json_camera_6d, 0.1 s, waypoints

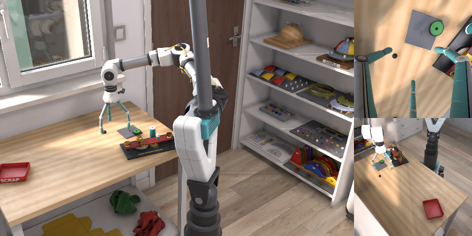R -325 41 1994, -1 88 48, 40 45 -80, 135, tips 0 -73 200, 65 37 200, -64 37 200. Base. Camera 1854, 1 -87 -49
{"arm": {"position": [-0.325, 0.041, 1.994], "rotation": [0.918, -0.180, 0.354, 0.396, 0.449, -0.801], "gripper": 0.135, "thumb": [0.000, -0.073, 0.200], "index": [0.065, 0.037, 0.200], "middle": [-0.064, 0.037, 0.200]}, "base": [0.000, 0.000, 0.000]}

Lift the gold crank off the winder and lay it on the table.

{"arm": {"position": [-0.259, 0.046, 1.942], "rotation": [0.921, -0.185, 0.343, 0.389, 0.453, -0.802], "gripper": 0.108, "thumb": [0.000, -0.057, 0.200], "index": [0.051, 0.029, 0.200], "middle": [-0.052, 0.030, 0.200]}, "base": [0.000, -0.001, 0.001]}
